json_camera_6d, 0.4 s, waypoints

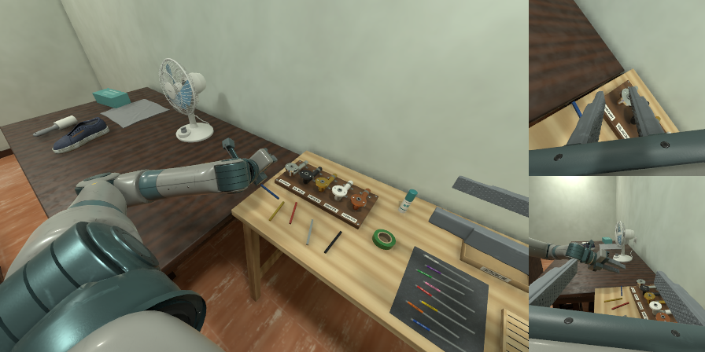R 302 38 350, -66 -43 61, 75 -32 58, 128. L 13 -42 752, 34 -16 93, 71 -60 -36, 40. Camera 602, 0 -76 -65
{"right": {"position": [0.302, 0.038, 0.350], "rotation": [0.049, -0.843, -0.535, 0.747, -0.324, 0.580], "gripper": 0.128}, "left": {"position": [0.013, -0.042, 0.752], "rotation": [-0.615, -0.783, 0.088, 0.713, -0.600, -0.363], "gripper": 0.040}}

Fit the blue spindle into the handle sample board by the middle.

{"right": {"position": [0.302, 0.038, 0.350], "rotation": [0.050, -0.842, -0.537, 0.747, -0.326, 0.580], "gripper": 0.128}, "left": {"position": [0.015, -0.012, 0.774], "rotation": [-0.601, -0.793, 0.106, 0.797, -0.582, 0.162], "gripper": 0.040}}
